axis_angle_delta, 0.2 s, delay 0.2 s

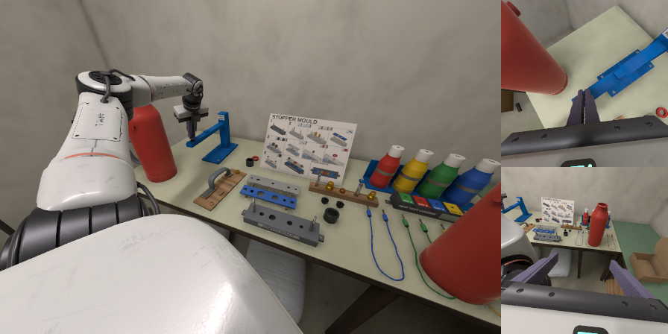R 164 -332 458, 71 46 -53, 52 -85 -4, 128. L 328 833 215, -3 44 -90, 100 8 1, 4. Base. Head 54 35. Camera 122 71 548, 48 66 -57, 81 -59 0

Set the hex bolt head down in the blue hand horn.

left position: -0.1 0.1 -0.7; gripper: 0.0
base: 0.0 0.0 0.0
head: -0.1 0.0
